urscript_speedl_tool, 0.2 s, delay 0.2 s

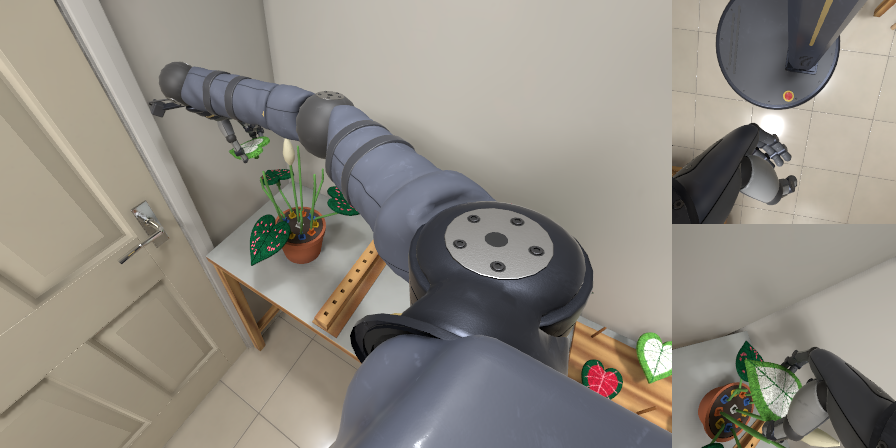R -206 464 659, 36 92 -12, 17 6 98, 79, tips 15 1 124, 24 94 125, 6 95 125, -10 43 57, -22 41 52. L -50 1042 -416, 22 59 -78, 9 -80 -59, 21, tips 15 -29 124, 21 -64 125, 4 -65 125, -12 -65 122, -28 -67 109. Base. Head -56 49. Camera 1636, 0 75 66, 100 0 0

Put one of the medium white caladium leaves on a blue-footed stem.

speedl(in_tool([0.002, -0.001, 0.005, 0.00, 0.00, 0.00]), a=5) # right
rq_move(84) # right
set_thumb([0.000, 0.000, 0.000]) # right
set_index([0.000, 0.000, 0.000]) # right
set_middle([0.000, 0.000, 0.000]) # right
set_ring([0.000, 0.000, 0.000]) # right
set_little([0.000, 0.000, 0.000]) # right
speedl(in_tool([0.000, 0.000, 0.000, 0.00, 0.00, 0.00]), a=5) # left
rq_move(199) # left
set_thumb([0.000, 0.000, 0.000]) # left
set_index([0.000, 0.000, 0.000]) # left
set_middle([0.000, 0.000, 0.000]) # left
set_ring([0.000, 0.000, 0.000]) # left
set_little([0.000, 0.000, 0.000]) # left
set_base([0.000, 0.000, 0.00])
set_head([0.00, 0.00])
